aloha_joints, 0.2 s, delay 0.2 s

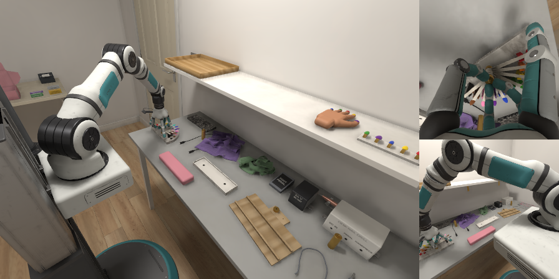R joints -39 60 73 0 47 43, 567 407 58, 0 0 -100, 100 -7 0, 13, tips 0 -13 132, 95 -31 143, 8 12 133, -9 12 133, -97 -32 142. Torso joints 750. Base. Camera 18 -599 745, 58 59 -57, 73 -68 4
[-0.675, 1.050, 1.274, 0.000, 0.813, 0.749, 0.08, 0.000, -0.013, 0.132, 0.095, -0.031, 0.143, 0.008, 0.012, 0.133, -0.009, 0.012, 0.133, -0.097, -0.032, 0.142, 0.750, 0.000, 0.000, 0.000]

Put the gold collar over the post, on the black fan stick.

[-0.675, 1.057, 1.273, -0.001, 0.809, 0.749, 0.10, 0.000, -0.014, 0.132, 0.095, -0.031, 0.142, 0.009, 0.013, 0.133, -0.009, 0.013, 0.133, -0.098, -0.032, 0.142, 0.749, 0.000, 0.000, 0.000]
